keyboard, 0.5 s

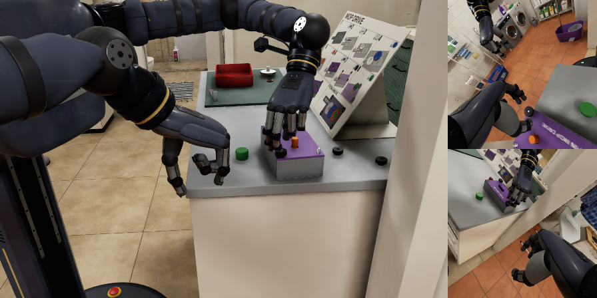R -46 280 449, 0 100 0, 90 0 43, 27, tips 15 17 124, 15 75 125, 6 43 74, -10 41 66, -21 39 59. L 103 316 658, 0 100 0, 50 0 86, 40, tips 15 -19 124, 24 -75 125, 6 -75 125, -10 -40 66, -22 -39 60. Base. Camera 1286, -2 45 89, 100 4 0

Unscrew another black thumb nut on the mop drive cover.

R> x1 L> f14 w1 x9 thumb 0 -4 0 index 0 5 0 middle 0 4 0
